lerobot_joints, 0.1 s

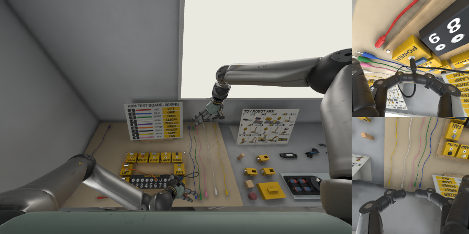R joints 106 28 -126 85 -63 16 42, 596 -215 287, 0 0 -100, -25 97 0, 16, tips 0 -18 129, 23 103 129, 0 16 130, -23 103 129. L joints 43 25 -126 113 37 -63 -48, 301 -32 70, 49 -36 -80, 72 69 13, 0, tips 0 14 124, 23 -103 128, 0 2 126, -23 -103 129. Torso joints 879. Base. Head 0 49. Camera 133 -2 843, 66 0 -75, 0 -100 0
{"right_j1.pos": 106.5, "right_j2.pos": 27.9, "right_j3.pos": -125.6, "right_j4.pos": 85.4, "right_j5.pos": -63.3, "right_j6.pos": 16.5, "right_j7.pos": 42.4, "right_grip.pos": 13, "right_thumb_x.pos": 0.0, "right_thumb_y.pos": -18.1, "right_thumb_z.pos": 129.1, "right_index_x.pos": 23.0, "right_index_y.pos": 103.1, "right_index_z.pos": 128.8, "right_middle_x.pos": 0.0, "right_middle_y.pos": 16.0, "right_middle_z.pos": 130.2, "right_ring_x.pos": -23.0, "right_ring_y.pos": 103.1, "right_ring_z.pos": 128.8, "left_j1.pos": 42.7, "left_j2.pos": 25.2, "left_j3.pos": -126.2, "left_j4.pos": 112.8, "left_j5.pos": 37.3, "left_j6.pos": -62.7, "left_j7.pos": -47.8, "left_grip.pos": 0, "left_thumb_x.pos": 0.0, "left_thumb_y.pos": 13.5, "left_thumb_z.pos": 123.9, "left_index_x.pos": 23.0, "left_index_y.pos": -103.5, "left_index_z.pos": 128.4, "left_middle_x.pos": 0.0, "left_middle_y.pos": 1.8, "left_middle_z.pos": 126.3, "left_ring_x.pos": -23.0, "left_ring_y.pos": -103.3, "left_ring_z.pos": 128.5, "t1.pos": 879.4, "forward.pos": 0.0, "left.pos": 0.0, "turn_left.pos": 0.0, "pan.pos": 0.1, "tilt.pos": 48.8}

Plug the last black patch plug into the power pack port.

{"right_j1.pos": 106.6, "right_j2.pos": 27.8, "right_j3.pos": -125.5, "right_j4.pos": 85.4, "right_j5.pos": -63.4, "right_j6.pos": 16.5, "right_j7.pos": 42.4, "right_grip.pos": 13, "right_thumb_x.pos": 0.0, "right_thumb_y.pos": -17.8, "right_thumb_z.pos": 128.9, "right_index_x.pos": 23.0, "right_index_y.pos": 103.2, "right_index_z.pos": 129.0, "right_middle_x.pos": 0.0, "right_middle_y.pos": 16.1, "right_middle_z.pos": 130.2, "right_ring_x.pos": -23.0, "right_ring_y.pos": 103.2, "right_ring_z.pos": 129.0, "left_j1.pos": 42.3, "left_j2.pos": 25.3, "left_j3.pos": -127.3, "left_j4.pos": 111.7, "left_j5.pos": 38.0, "left_j6.pos": -61.6, "left_j7.pos": -47.8, "left_grip.pos": 0, "left_thumb_x.pos": 0.0, "left_thumb_y.pos": 9.4, "left_thumb_z.pos": 123.9, "left_index_x.pos": 23.0, "left_index_y.pos": -106.0, "left_index_z.pos": 125.6, "left_middle_x.pos": 0.0, "left_middle_y.pos": 19.9, "left_middle_z.pos": 111.3, "left_ring_x.pos": -23.0, "left_ring_y.pos": -105.8, "left_ring_z.pos": 125.7, "t1.pos": 878.6, "forward.pos": 0.0, "left.pos": 0.1, "turn_left.pos": 0.0, "pan.pos": 0.2, "tilt.pos": 48.8}
